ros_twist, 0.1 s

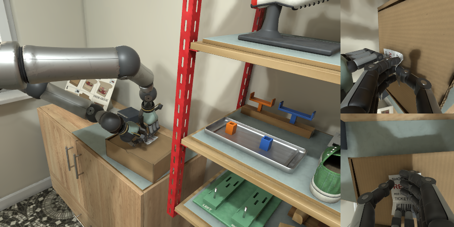R 678 -199 135, 17 16 -97, 9 -99 -14, 11, tips 0 -15 145, 23 13 147, 0 13 147, -23 12 146. L 607 -226 140, 74 4 -67, -67 -4 -74, 0, tips 0 5 144, 23 -2 145, 0 -8 147, -23 -6 146. Base. Camera -59 -926 755, 70 56 -44, 65 -76 6

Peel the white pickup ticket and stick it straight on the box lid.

right_twist: {linear: {x: 0.001, y: 0.001, z: -0.019}, angular: {x: 0.00, y: 0.00, z: 0.00}}
right_gripper: {position: 0.011}
right_thumb: {thumb_x: 0.000, thumb_y: 0.000, thumb_z: 0.000}
right_index: {index_x: 0.000, index_y: 0.000, index_z: 0.000}
right_middle: {middle_x: 0.000, middle_y: 0.000, middle_z: 0.000}
right_ring: {ring_x: 0.000, ring_y: 0.000, ring_z: 0.000}
left_twist: {linear: {x: 0.000, y: 0.000, z: 0.000}, angular: {x: 0.00, y: 0.00, z: 0.00}}
left_gripper: {position: 0.000}
left_thumb: {thumb_x: 0.000, thumb_y: 0.000, thumb_z: 0.000}
left_index: {index_x: 0.000, index_y: 0.000, index_z: 0.000}
left_middle: {middle_x: 0.000, middle_y: 0.000, middle_z: 0.000}
left_ring: {ring_x: 0.000, ring_y: 0.000, ring_z: 0.000}
cmd_vel: {linear: {x: 0.000, y: 0.000}, angular: {z: 0.00}}
